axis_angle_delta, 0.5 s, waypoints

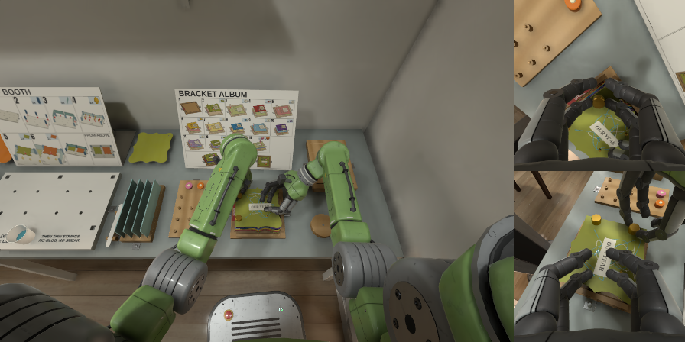R 421 -75 78, -17 69 -71, 97 25 1, 20, tips 19 -18 147, 18 18 147, -18 18 147, -18 -19 147. L 482 33 69, 10 10 -99, 72 -70 0, 10, tips 18 15 145, 18 -11 145, -18 -17 146, -18 16 146. Base. Head -5 57. Camera 101 -7 776, 54 -5 -84, -9 -100 0

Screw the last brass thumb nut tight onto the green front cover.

right position: -0.3 0.0 -0.6; rotation: -0.39 0.86 0.32 0.4; gripper: 2.0; thumb: 0.0 0.0 0.0; index: 0.0 0.1 0.0; middle: 0.0 -0.1 0.0; ring: 0.0 -0.1 0.1
left position: 0.3 -0.2 -0.1; rotation: 0.00 0.01 -1.00 10.5; gripper: 2.8; thumb: 0.0 0.7 0.1; index: 0.0 -1.1 0.2; middle: 0.0 -0.5 0.0; ring: 0.0 0.7 0.1
base: 0.0 0.0 0.0
